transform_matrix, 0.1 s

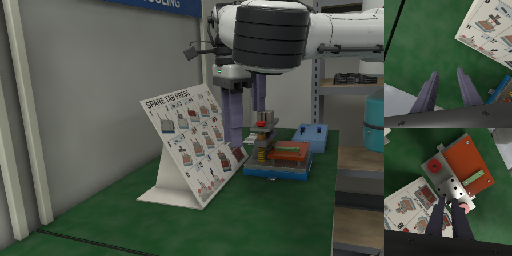R 445 -9 196, -1 0 -100, -87 49 1, 15. L 360 300 178, 0 0 -100, 75 -67 0, 39. Base. Camera -11 934 370, 59 -78 -22, -80 -60 -6
right matrix: -0.495 -0.869 -0.007 0.445 -0.869 0.495 0.000 -0.009 0.003 0.006 -1.000 0.196; gripper: 0.015
left matrix: 0.666 0.746 -0.001 0.360 0.746 -0.666 -0.002 0.300 -0.002 0.001 -1.000 0.178; gripper: 0.039
base: 0.000 0.000 0.000

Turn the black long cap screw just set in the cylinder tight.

right matrix: -0.496 -0.868 -0.007 0.445 -0.868 0.496 0.000 -0.009 0.003 0.006 -1.000 0.196; gripper: 0.000
left matrix: 0.664 0.748 -0.002 0.360 0.748 -0.664 -0.002 0.300 -0.003 0.000 -1.000 0.178
